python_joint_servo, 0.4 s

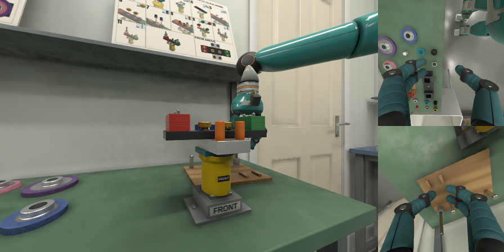R joints 114 87 -83 105 106 -85 -23, 492 -305 106, 2 5 -100, 41 91 5, 18, tips 0 -18 146, 12 17 146, -12 18 147. L joints 142 90 -79 131 129 -96 73, 317 207 235, 1 -1 -100, -100 3 -1, 56, tips 0 37 146, 12 -36 147, -12 -36 147. Torso joints 408. Base. Head -18 0. Camera 185 -28 159, 95 -31 0, -31 -95 0
right.servo_j([1.988, 1.520, -1.441, 1.834, 1.846, -1.486, -0.404])
right.gripper.move(0.018)
right.move_thumb(0.000, -0.018, 0.146)
right.move_index(0.012, 0.017, 0.146)
right.move_middle(-0.012, 0.018, 0.147)
left.servo_j([2.485, 1.563, -1.375, 2.294, 2.253, -1.677, 1.275])
left.gripper.move(0.056)
left.move_thumb(0.000, 0.037, 0.146)
left.move_index(0.012, -0.036, 0.147)
left.move_middle(-0.012, -0.036, 0.147)
torso.move(0.408)
base.move(0.000, 0.000, 0.000)
head.move(-0.315, 0.001)

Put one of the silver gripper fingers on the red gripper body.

right.servo_j([1.992, 1.213, -1.462, 1.606, 1.784, -1.411, -0.082])
right.gripper.move(0.019)
right.move_thumb(0.000, -0.019, 0.146)
right.move_middle(-0.012, 0.017, 0.147)
left.servo_j([2.484, 1.561, -1.376, 2.294, 2.253, -1.677, 1.277])
head.move(-0.313, 0.001)
